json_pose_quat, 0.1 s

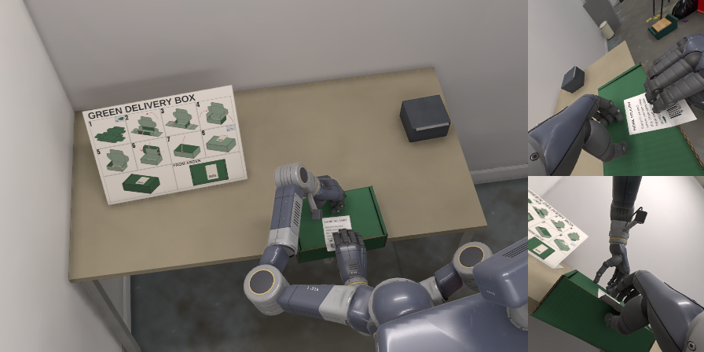R 412 292 882, 78 10 -61, 61 7 79, 30, tips 15 24 124, 21 69 125, 5 68 126, -12 70 121, -28 72 109. L 512 319 893, 0 9 -100, -36 93 8, 40, tips 15 -17 124, 26 -67 124, 4 -77 125, -12 -77 122, -28 -79 109. Base. Camera -417 431 2539, 54 3 -84, -2 -100 -5
{"right": {"position": [0.412, 0.292, 0.882], "rotation": [0.290, 0.596, 0.672, 0.329], "gripper": 0.030, "thumb": [0.015, 0.024, 0.124], "index": [0.021, 0.069, 0.125], "middle": [0.005, 0.068, 0.126], "ring": [-0.012, 0.070, 0.121], "little": [-0.028, 0.072, 0.109]}, "left": {"position": [0.512, 0.319, 0.893], "rotation": [0.008, -0.183, 0.982, 0.043], "gripper": 0.040, "thumb": [0.015, -0.017, 0.124], "index": [0.026, -0.067, 0.124], "middle": [0.004, -0.077, 0.125], "ring": [-0.012, -0.077, 0.122], "little": [-0.028, -0.079, 0.109]}, "base": [0.000, 0.000, 0.000]}

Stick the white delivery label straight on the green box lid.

{"right": {"position": [0.413, 0.292, 0.882], "gripper": 0.031, "thumb": [0.015, 0.023, 0.124], "middle": [0.004, 0.070, 0.125], "little": [-0.028, 0.073, 0.109]}, "left": {"position": [0.529, 0.323, 0.889], "rotation": [0.006, -0.183, 0.982, 0.047], "gripper": 0.047, "index": [0.022, -0.076, 0.125], "middle": [0.003, -0.081, 0.127], "ring": [-0.012, -0.078, 0.122], "little": [-0.028, -0.080, 0.109]}}
